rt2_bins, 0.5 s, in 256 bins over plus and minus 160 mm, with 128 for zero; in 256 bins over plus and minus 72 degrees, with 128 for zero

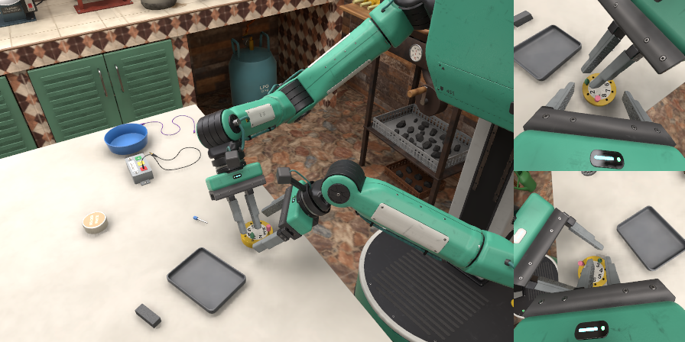R 689 -119 50, 10 60 -79, 99 -16 0, 21. L 659 -110 31, 51 -53 -68, -72 -70 0, 93. Camera 1008 416 686, -42 -66 -62, -82 57 -5

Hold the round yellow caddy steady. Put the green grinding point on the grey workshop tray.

0 129 130 122 128 128 128 206 131 124 120 128 127 129 51
